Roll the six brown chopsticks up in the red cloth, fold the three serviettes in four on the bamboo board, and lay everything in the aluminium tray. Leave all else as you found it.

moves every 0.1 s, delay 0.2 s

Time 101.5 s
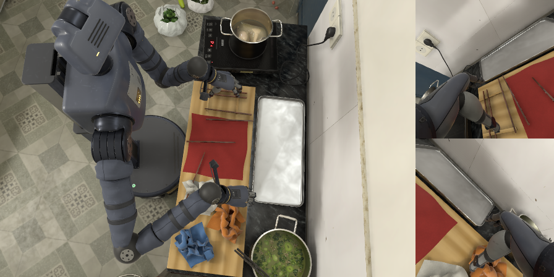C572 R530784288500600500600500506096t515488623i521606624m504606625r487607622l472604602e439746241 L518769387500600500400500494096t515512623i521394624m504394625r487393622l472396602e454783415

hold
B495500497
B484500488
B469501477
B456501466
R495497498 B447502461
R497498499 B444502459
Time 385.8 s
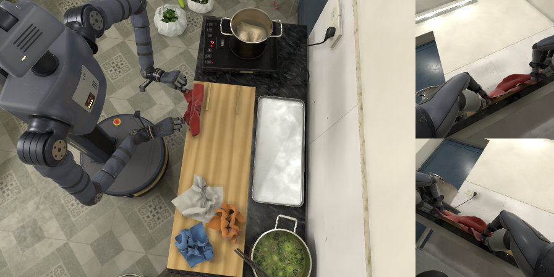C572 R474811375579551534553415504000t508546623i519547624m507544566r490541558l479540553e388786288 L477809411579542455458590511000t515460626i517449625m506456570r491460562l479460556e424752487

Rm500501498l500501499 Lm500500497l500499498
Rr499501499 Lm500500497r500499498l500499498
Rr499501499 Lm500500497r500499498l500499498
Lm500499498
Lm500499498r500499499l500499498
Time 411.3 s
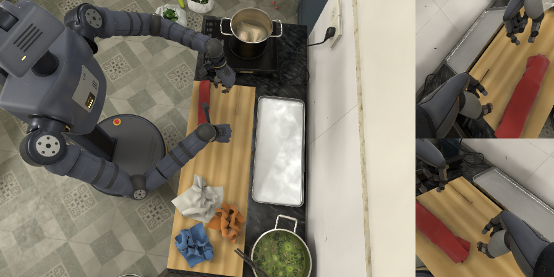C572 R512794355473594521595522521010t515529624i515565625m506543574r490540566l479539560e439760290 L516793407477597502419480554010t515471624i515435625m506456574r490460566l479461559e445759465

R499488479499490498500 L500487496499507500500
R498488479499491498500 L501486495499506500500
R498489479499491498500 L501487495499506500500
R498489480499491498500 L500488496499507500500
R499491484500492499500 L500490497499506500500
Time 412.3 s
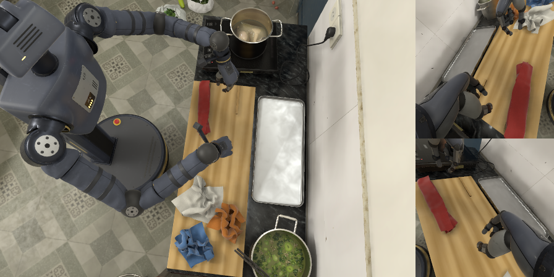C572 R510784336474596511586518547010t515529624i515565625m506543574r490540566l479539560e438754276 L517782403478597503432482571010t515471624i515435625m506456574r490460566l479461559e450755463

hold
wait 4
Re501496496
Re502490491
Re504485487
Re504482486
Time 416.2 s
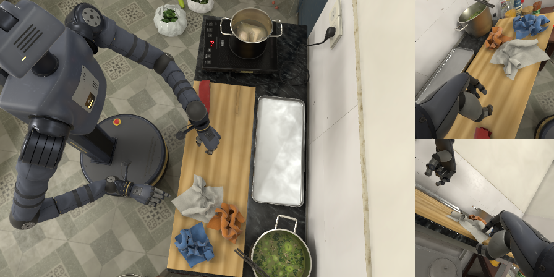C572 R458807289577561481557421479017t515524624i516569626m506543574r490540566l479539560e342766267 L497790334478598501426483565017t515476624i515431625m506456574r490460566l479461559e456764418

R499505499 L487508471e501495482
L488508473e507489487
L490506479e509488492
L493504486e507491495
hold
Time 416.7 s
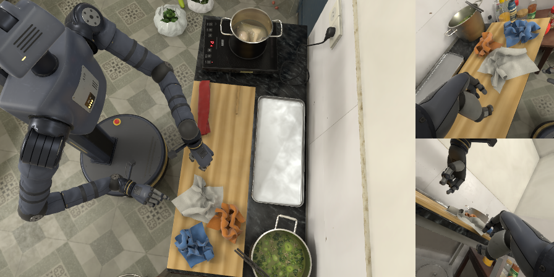C572 R457812288581553473548415478017t515524624i516569626m506543574r490540566l479539560e344770273 L490795319478598501426483565017t515476624i515431625m506456574r490460566l479461559e456762408

L500500499
hold
hold
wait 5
R503500499 L499502499500499500500
R506500498 L498504497e503496500
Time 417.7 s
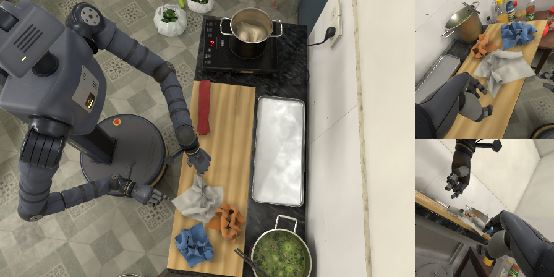C572 R457812288581553473548415478017t515524624i516569626m506543574r490540566l479539560e344770273 L488796315478598501426483565017t515476624i515431625m506456574r490460566l479461559e457760407

R509500497 L498507495500499500500e504494499
R511499496 L498508494500498500500e503496497
R513499495 L497509493e501498496
R513500495 L497509493500498500500e501497496
R512500495 L497509493e501497496
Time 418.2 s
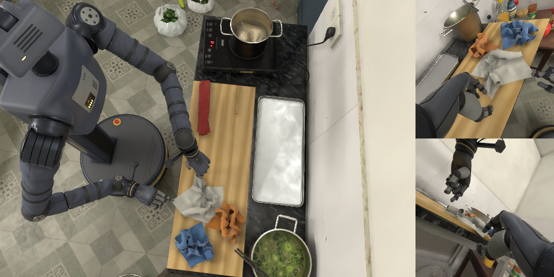C572 R462812286581553473548415478017t515524624i516569626m506543574r490540566l479539560e346772273 L487799313478598500425483563017t515476624i515431625m506456574r490460566l479461559e458758406

R512499495 L497509494500498500500e501497496
R510499496 L498507495e502497497
R507500497 L498505496e502496498
R503500499 L499503498
hold
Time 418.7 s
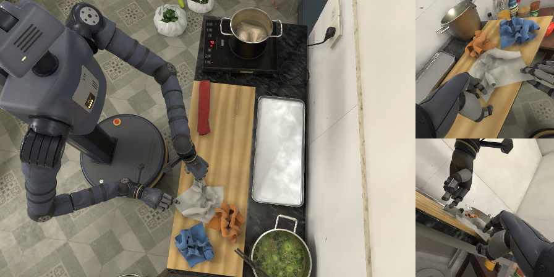C572 R468812283581553473548415478017t515524624i516569626m506543574r490540566l479539560e350774273 L486804310478598500423483561017t515476624i515431625m506456574r490460566l479461559e459757404

hold
R500500500
Rt500504500i499496500
Rt500505500i500495500 Le502498501
R499499501t500505500i500495500 L500502500e504495501
R498498501t500504500i500494500 L500503500e505495501
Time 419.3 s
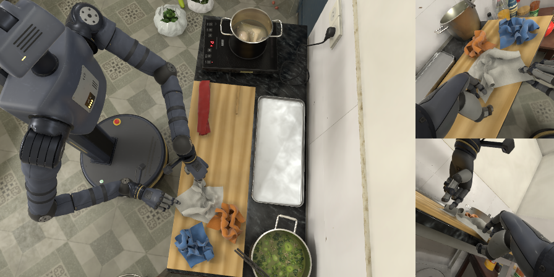C572 R469812283581553473548415478014t515526624i515567626m506543574r490540566l479539560e351774273 L486804309478598500423483561017t515476624i515431625m506456574r490460566l479461559e459756403

R497497501t500504500i500494500 L500504500e504495500
R497497501t500504500i501494500 L501504499e503495500
R498497501t500504500i501494500 L501504499e503495500
R498498501t500504500i501494500 L500505499e503496500
R498498501t500504500i501494500 L500504500e503496500
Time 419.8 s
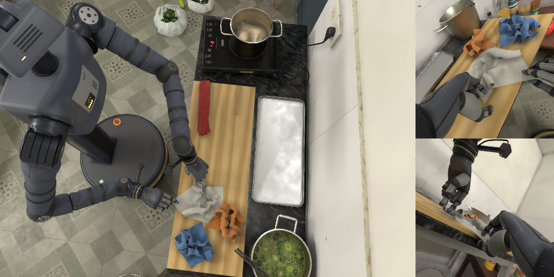C572 R467811284580553473548415478003t515533624i516558626m506543574r490540566l479539560e350773273 L486806309478598500423483561017t515476624i515431625m506456574r490460566l479461559e461753404

R498498501t499504500i500495499 L500503500e504495500
Rt500504500i501494498 L500503500e504495500
R499499500t500505500i501494498 Le502497500
Rt500505500i500496499 Li499498500
Rt500506499
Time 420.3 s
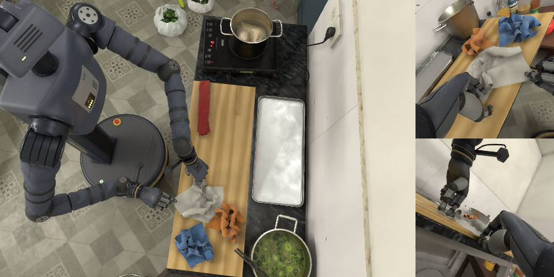C572 R467810284581553473548415478000t515537625i517551625m506543574r490540566l479539560e349773272 L486808308478598500423483561016t515476624i515432625m506456574r490460566l479461559e463751404

Rt500508499
hold
Rt501505498i501497499 Li500497501
Rt501509496i501491497m500500498r500500498l500501498
Rt501512496i502488496m501500497r500500497l501500497 Li499497501
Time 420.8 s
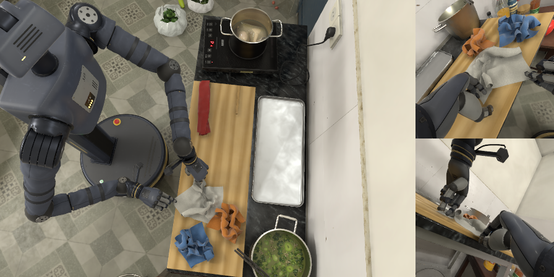C572 R466810284581553473548415478000t515540626i516553626m506543574r490540566l479539560e349773272 L486808308478598499423483561016t515476624i515432625m506456574r490460566l479461559e464751404

Rl501500497
Rm500500497r500500497l501500497
Rm500500497r500500497 Li499496500
Rm500500497r500500497l500500498
Rm500500497r500500497l500500498
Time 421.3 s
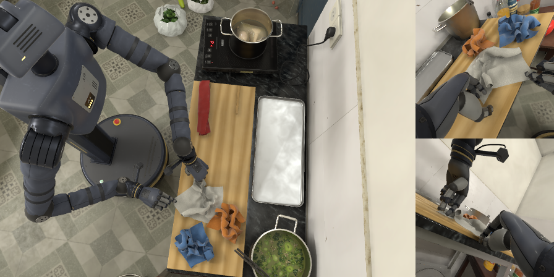C572 R466810284581553473548415478000t514540625i517552626m506543571r490540562l479539556e349773272 L486808308478598499423483561016t515476624i515432625m506456574r490460566l479461559e464751404

Rm500500497l500500498
Rm500500497r500501497l500501498 L500502501500499501500
R500500500500498500500m500500497l500501498 L498502503501498501500i500496501
R500500500500495500500 L496502507501498501500e504496505
R499500499500493500500m500501498r500501499l500501499 L493502511502497502500e507493509
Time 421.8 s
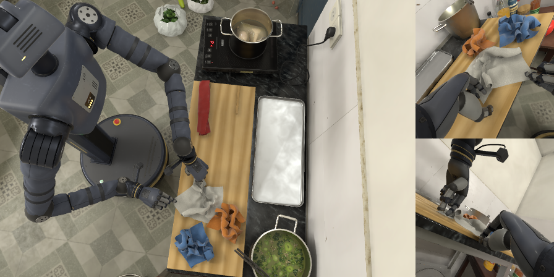C572 R466810284581553473548415478000t514540625i517552626m506543566r490540558l479540553e349773272 L486808309478598499422483561017t515476624i515431625m506456574r490460566l479461559e463751404

R499500498500491500500l500501499 L491502513502495503500e505496510
R499500499501490500500r500501499 L490503514502495503500i499500501
R499500499501490500500m500501499r499501499l500501499 L490503514502495503500
R499500499501490500500 L490503514503495503500i499501500
R500500498501491500500r499502499 L490503513503495503500
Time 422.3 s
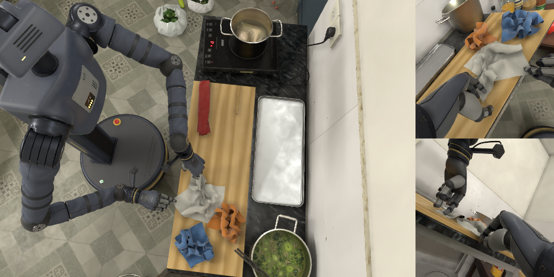C572 R466810284584553486551415485000t514540625i517552626m506544563r490541557l478541551e350768264 L482807314475597499419480555018t515476624i515428626m506456574r490460566l479461559e466749408

R500500498500491500500 L490503512503495504500
R499499498500490500500 L490502511502495504500i500501500
R499499498501490500500 L490502509502495504500
R499500499501490500500 L490502508503496504500
R500500499501490500500 L490502508503496505500
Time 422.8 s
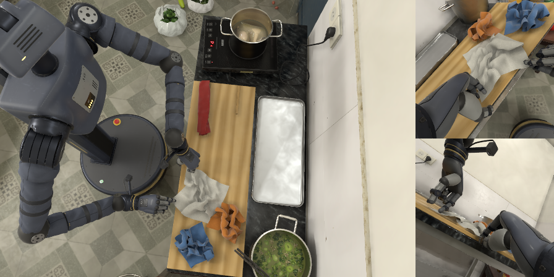C572 R465810284585553502553415494000t514540625i517551626m506545563r489543556l478542551e354761255 L477807320470596499415474546017t515476624i515431626m506456574r490460566l479461559e465751413

R500500499501490500500 L491502507503496505500
R500499498500491500500 L490502507503496505500
R499499498500491500500 L490502507502496504500i500498500
R499500499501492500500 L492502506502496504500
R500500499500495500500 L494502504502497503500
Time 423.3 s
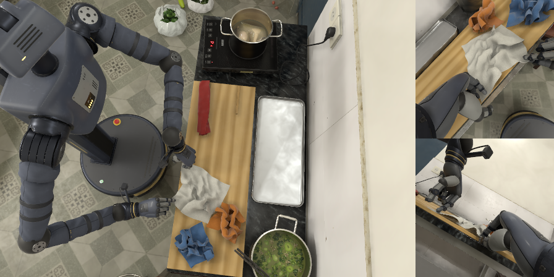C572 R465810284583553518553415502000t514540625i517551626m506545563r489543556l478542551e359754247 L472807323463593501414466539016t515476624i515432625m506456574r490460566l479461559e465752414

R500500500500497500500 Li499497500
hold
L499501501
Li499496501
L500501501
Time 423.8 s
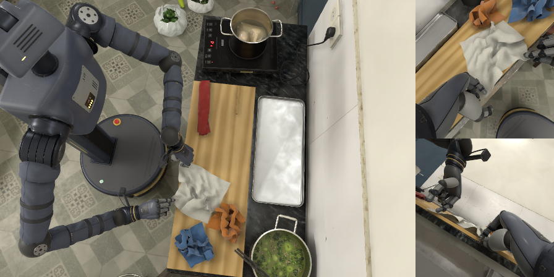C572 R465810284582552524553415506000t514540625i517551626m506545563r489543556l478542551e362752245 L470807324461592501414463535017t515476624i515432625m506456574r490460566l479461559e464753414

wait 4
L501500501499500499500
L502498502499500497500i499496500
L503496502498500494500
L504494502497500492500i499497500
L504496502496500492500i500501500
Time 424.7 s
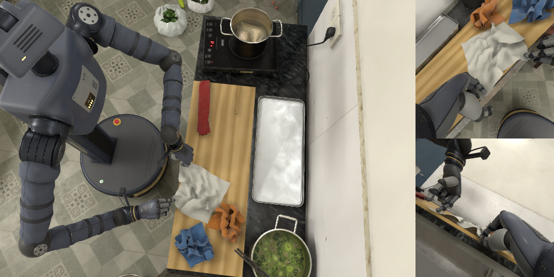C572 R465810284582552524553415506000t514540625i517551626m506545563r489543556l478542551e362752245 L470806325464593500413466536018t515476624i515429625m506456574r490460566l479461559e464753415

L505500501496500492500i501503500e501499507
L506503501497500492500
L506503501497500492500
L503506501498500495500
L502508501499500498500
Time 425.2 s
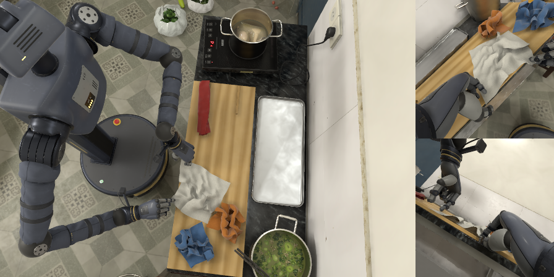C572 R465810284582552524553415506000t514540625i517551626m506545563r489543556l478542551e362752245 L474806325478597494409482537017t515476624i515430625m506456574r490460566l479461559e465753419

L500506501
L496502501
L493502502
L492502502
L493502502
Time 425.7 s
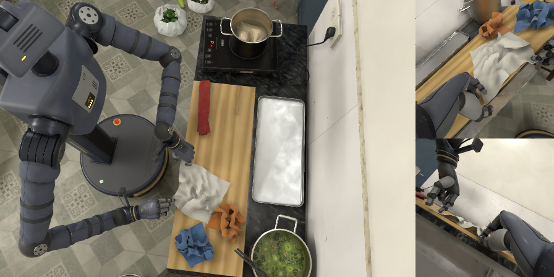C572 R465810284582552524553415506000t514540625i517551626m506545563r489543556l478542551e362752245 L474808325482598492408486538017t515476624i515431625m506456574r490460566l479461559e464754420

L494502502500500500500i499499500
L496502502499500497500
L497501502498500494500
L497499502497500491500
L496498502495500488500e498503505
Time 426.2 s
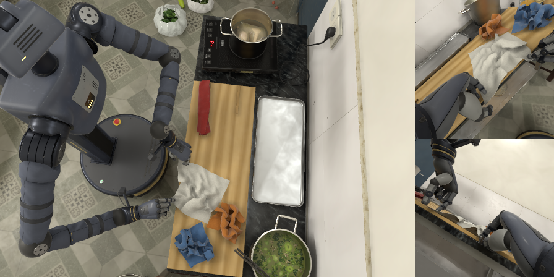C572 R465810284582552524553415506000t514540625i517551626m506545563r489543556l478542551e362752245 L471808326485598490408490538017t515476624i515430625m506456574r490460566l479461559e463755421

L496498502494500486500i500501500
L497498502494500486500
L497501501495499486500
L497503500495499485500
L496504500495499485500
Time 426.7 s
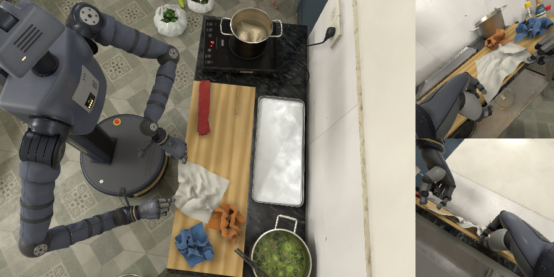C572 R465810284582552524553415506000t514540625i517551626m506545563r489543556l478542551e362752245 L471807327509598481409515538017t515476624i515431625m506456574r490460566l479461559e461758425

L496505501495499486500e492508500
L497505501495499486500e493507499
L498505501495500485500
L497505500495500485500
L497505501495499486500
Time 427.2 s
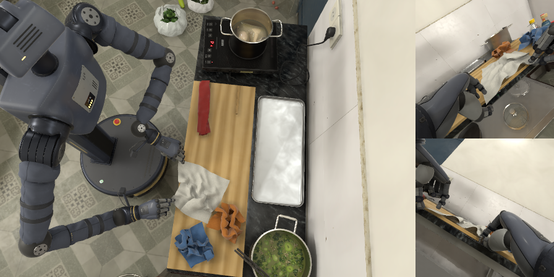C572 R465810284582552524553415506000t514540625i517551626m506545563r489543556l478542551e362752245 L470809327535590473416543533017t515476624i515431625m506456574r490460566l479461559e456763425

L497505501495499486500
L497505501495499486500e492508494
L497506501495499486500e492507492
L498505500495499485500e491508492
L500505500495500485500e491507492
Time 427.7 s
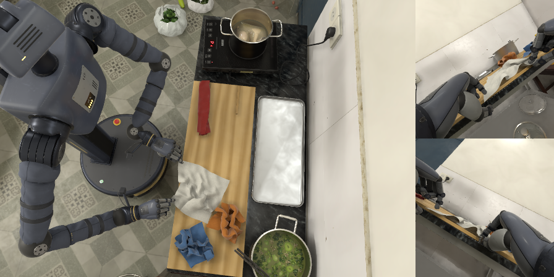C572 R465810284582552524553415506000t514540625i517551626m506545563r489543556l478542551e362752245 L469811327556576467429564528017t515476624i515431625m506456574r490460566l479461559e451768424

L502504500495500486500e493506492
L503502500495500489500
L503502500497500492500
hold
L500500500499500499500
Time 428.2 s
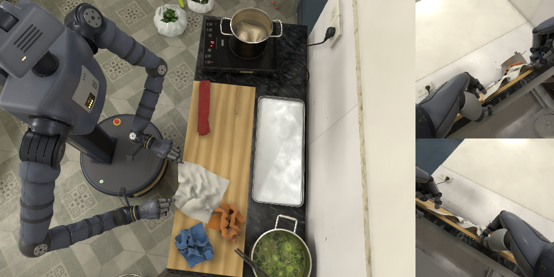C572 R465810284582552524553415506000t514540625i517551626m506545563r489543556l478542551e362752245 L470812327574555460449584520017t515476624i515431625m506456574r490460566l479461559e447772420

hold
hold
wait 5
L503499499
L505499498
L506499498
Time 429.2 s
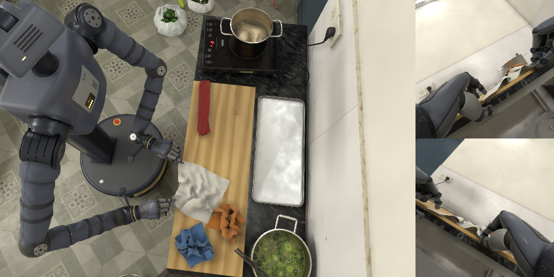C572 R465810284582552524553415506000t514540625i517551626m506545563r489543556l478542551e362752245 L471812326575553460451585519017t515476624i515431625m506456574r490460566l479461559e447772419

L505500498
L503500499
hold
hold
Lt500497500i500504500
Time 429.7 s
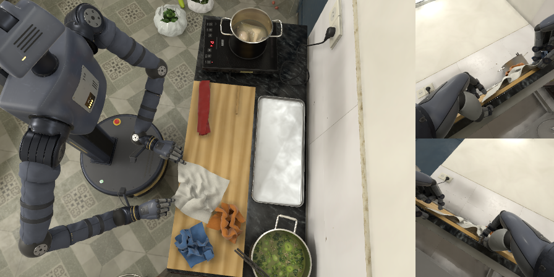C572 R465810284582552524553415506000t514540625i517551626m506545563r489543556l478542551e362752245 L473812325575553460451585519017t515476624i515431625m506456574r490460566l479461559e447772418

L499499501t500496500
L498498501i500505500
L498498501t500496500i500505500
L498497501i501505500
L498497501t500497500i501505500
L498498500t500497500i501505500
L498498500t500497500i500505500
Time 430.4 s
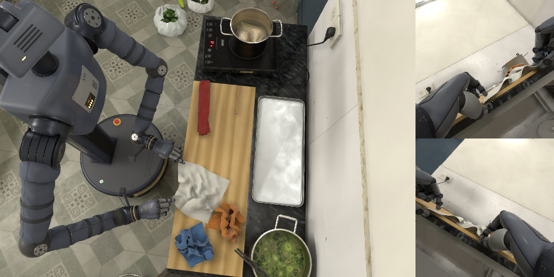C572 R465810284582552524553415506000t514540625i517551626m506545563r489543556l478542551e362752245 L472811326575553460451585519009t515471624i515437625m506456574r490460566l479461559e447772419

L498498500t500496500i500505500
L499498501i500505500
Lt500496500i501505500
Lt500496500i501505499
Lt500496500i501506499
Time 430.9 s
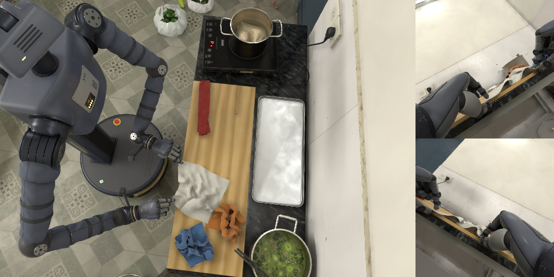C572 R465810284582552524553415506000t514540625i517551626m506545563r489543556l478542551e362752245 L471810326575553460451585519000t515466624i516445626m506456574r490460566l479461559e447772419

Lt499496500
Lt499495500
Lt500494500i501504499
Lt500493500
Lt500492499
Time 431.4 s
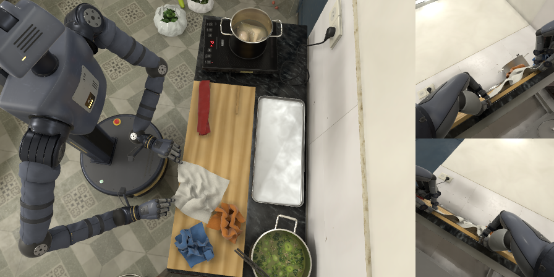C572 R465810284582552524553415506000t514540625i517551626m506545563r489543556l478542551e362752245 L472810326575553460451585519000t515462625i517449626m506456574r490460566l479461559e448772420

Lt500494499i500503499
Lt501491497i501508498m500500499r500500499
Lt501488495i501512496m500500497r500500497l501500497
hold
Lm500500497r500500497
Lm500500497r500500497l501500497
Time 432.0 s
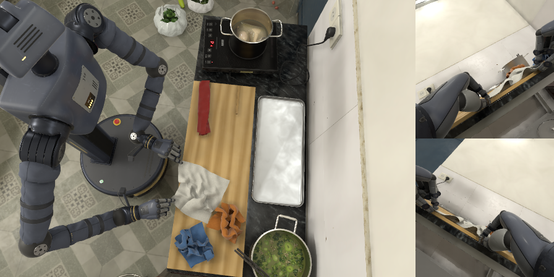C572 R465810284582552524553415506000t514540625i517551626m506545563r489543556l478542551e362752245 L472810326575553460451585519000t515460625i517448626m506456573r491460564l479461559e448772420

Lm500500497
Lm500500497r499500497
Lm500500497r499500497l500500498
Lm500500497
R502495501500500502500 L501496502501499502500m500500497r500499498l500499498
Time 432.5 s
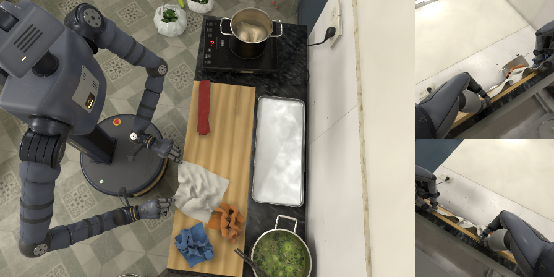C572 R465810284582552524553415506000t514540625i517551626m506545563r489543556l478542551e362752245 L471810326575553460451585519000t515460625i517449625m506456568r491460560l480461554e448772420

R503490502501500505500 L502490504502499505500m500500497
R504483503501500509500 L504483507503498508500m500499498l500499499e511490511
R505478504501499511500 L505477510503497510500m500499498r500499499l500499499e514488513
R506476505501498512500 L505475510504497511500r500499499
R506476505501498513500 L505475510504497512500l500499499
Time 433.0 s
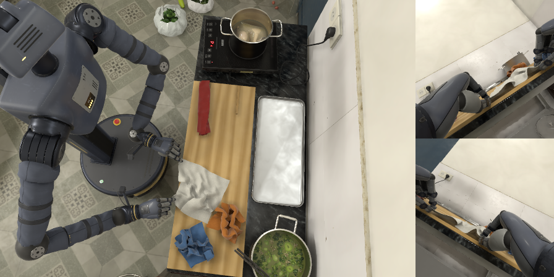C572 R466806284578558524559419505000t514540625i517551626m506545563r489543556l478542551e361747242 L472806328572559463445581521000t515460625i517449625m506456564r490459557l479460552e450770422

R505475505501499513500 L505475510504497512500r499499499
R505475505501499512500 L505475510504498512500r499498499l500499500e511487510
R506476506501499512500 L505475510503498512500e511487508
R507475506501500512500 L506475509503497512500e510488507
R506475505502501512500 L506476509503497512500e509489505
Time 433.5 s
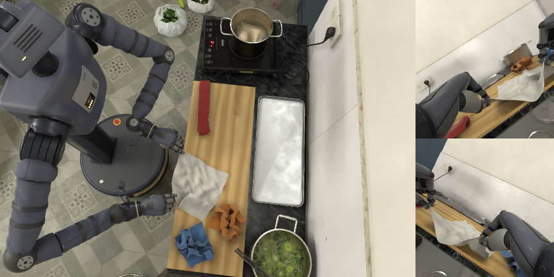C572 R468794287561574527576435505000t514540625i517551626m506545563r489543556l478542551e363733235 L474793334558576471427565523000t515460625i517449625m506455562r490458556l478459551e456763429

R506476504502501512500 L506475509503498512500e509488504
R506476504501502512500 L505475509502498512500e508489503
R505476504501503511500 L505475507502497511500e509489501
R504477504501503511500 L505476507502497511500
R505477504501502511500 L505476507502498511500
